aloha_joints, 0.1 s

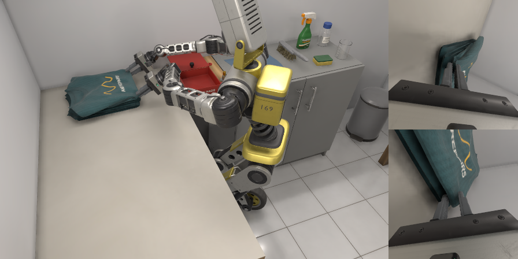R joints 69 33 -76 51 -69 26 -132, 719 -205 842, 72 49 -50, 41 28 87, 24. L joints 73 -22 -98 44 22 -96 18, 574 -52 837, 69 52 -50, 40 30 87, 7. Torso joints 334. Base. Camera -147 1008 1748, 27 -68 -68, -93 -37 -1
[1.273, -0.382, -1.707, 0.766, 0.390, -1.682, 0.318, 0.07, 1.201, 0.584, -1.325, 0.895, -1.209, 0.456, -2.295, 0.22, 0.334, 0.000, 0.000, 0.000]

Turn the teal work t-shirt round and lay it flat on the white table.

[1.272, -0.381, -1.706, 0.765, 0.391, -1.680, 0.317, 0.07, 1.191, 0.645, -1.342, 0.978, -1.225, 0.433, -2.256, 0.22, 0.334, 0.000, 0.000, 0.000]
